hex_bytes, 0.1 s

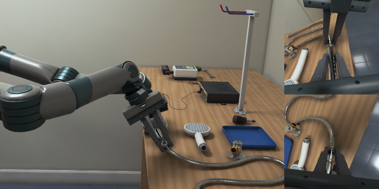R 91 497 1086, 52 85 -8, -84 50 -20, 21. L 81 504 1157, 30 49 -82, -94 28 -17, 25. Camera 529, 1 29 96, 100 -4 0

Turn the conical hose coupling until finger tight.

7FF8017FF6C27F8807FFF7FF8007FF800800800FFC
